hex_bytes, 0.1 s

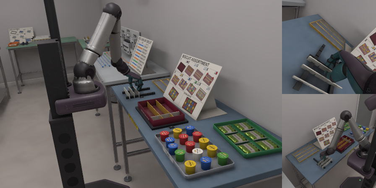R -78 569 1699, 0 100 -1, 96 0 29, 17, tips 15 31 124, 24 62 126, 7 63 125, -10 40 66, -21 39 60. Base. Camera 1460, -3 34 94, 100 7 0

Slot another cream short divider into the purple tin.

800800800800800800D2E800800800800800800800800800800800800800800800800800800
